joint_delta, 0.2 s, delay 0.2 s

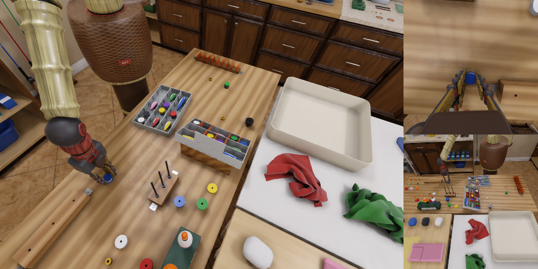R joints 17 61 24 53 0 42 -61, 737 -211 31, 0 0 -100, 70 -72 0, 28. Torso joints 420. Base. Camera 1139 -46 707, -52 29 -81, 43 90 5

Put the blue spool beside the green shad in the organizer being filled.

R498458507530500505502495 B500500500
